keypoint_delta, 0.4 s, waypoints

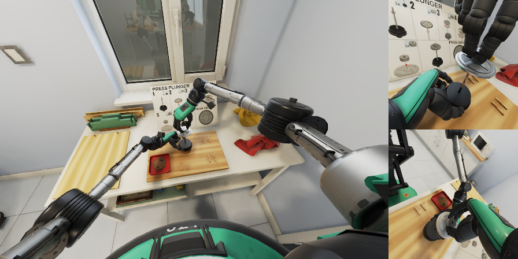R -48 476 441, 1 100 1, -88 1 -48, 17, tips 15 32 124, 24 63 126, 6 64 125, -10 40 64, -21 39 58. L -61 608 442, 76 65 -8, -11 0 -99, 41, tips 16 -8 124, 16 -83 125, 6 -45 63, -10 -43 56, -22 -41 51. Base. Head -9 47. Camera 1434, 0 74 67, 100 0 0

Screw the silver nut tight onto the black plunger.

R502501500489501476510501521t502516495i498491496m500491496r500500495l501501496 L501505498501502516498502485t498467494i502532494m500501500r500501500l500500500 B500500500 E504498
